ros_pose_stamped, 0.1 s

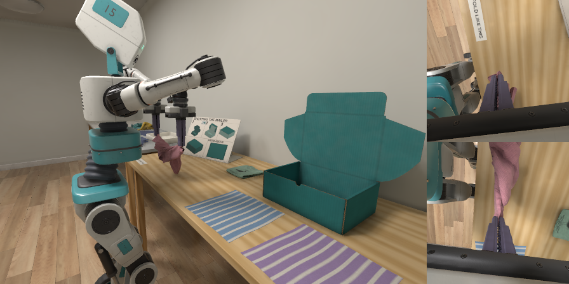R 298 -143 203, -1 0 -100, 100 2 -1, 3. L 290 186 203, -1 0 -100, 100 2 -1, 4. Base. Camera -98 -1043 405, 52 83 -20, 84 -54 0
right_pose: {position: {x: 0.2983, y: -0.1428, z: 0.2032}, orientation: {x: -0.700, y: -0.714, z: 0.006, w: 0.004}}
right_gripper: {position: 0.0032}
left_pose: {position: {x: 0.2903, y: 0.1863, z: 0.2034}, orientation: {x: -0.699, y: -0.715, z: 0.002, w: 0.003}}
left_gripper: {position: 0.0036}
base: {forward: 0.0000, left: 0.0000, turn_left: 0.000}

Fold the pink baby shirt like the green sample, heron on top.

right_pose: {position: {x: 0.3115, y: -0.1415, z: 0.1802}, orientation: {x: -0.699, y: -0.715, z: 0.004, w: 0.003}}
right_gripper: {position: 0.0000}
left_pose: {position: {x: 0.3038, y: 0.1868, z: 0.1804}, orientation: {x: -0.698, y: -0.716, z: 0.001, w: 0.001}}
left_gripper: {position: 0.0000}
